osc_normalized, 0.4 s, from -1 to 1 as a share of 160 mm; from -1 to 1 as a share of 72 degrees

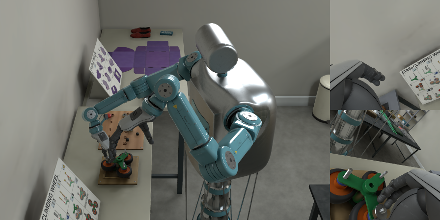R 472 -220 81, 0 0 -100, -38 92 0, 29, tips 15 25 124, 24 69 125, 6 69 125. L 464 327 593, 0 0 -100, -100 0 0, 96, tips 15 12 123, 21 -106 124, 4 -106 125. Base. Camera 668 1327 1437, -24 -78 -58, -96 29 0

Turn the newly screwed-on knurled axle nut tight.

[0.003, -0.004, 0.005, 0.002, -0.002, 0.429, 0.40, 0.000, 0.000, 0.000, 0.000, 0.000, 0.000, 0.000, 0.000, 0.000, 0.000, 0.000, 0.000, 0.000, 0.000, 0.000, -1.00, 0.000, 0.000, 0.000, 0.000, 0.000, 0.000, 0.000, 0.000, 0.000, 0.000, 0.000, 0.000]
